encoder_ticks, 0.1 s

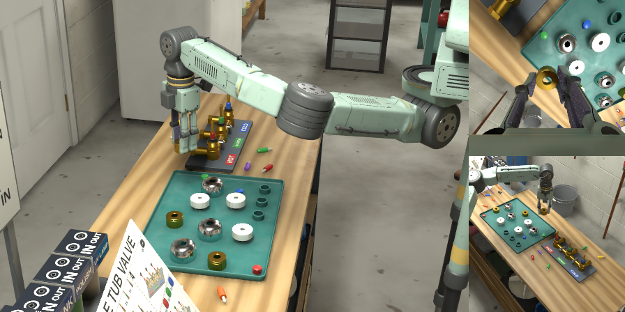R joints -56 105 85 84 -105 -96 -87, 777 115 142, 0 0 -100, -84 54 0, 37. Torso joints 560. Camera 205 1430 869, 28 -84 -47, -95 -32 1
1415,3248,3012,3006,855,952,1056,37,560

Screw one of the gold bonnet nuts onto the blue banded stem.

1437,3281,2993,2984,826,925,992,1,560
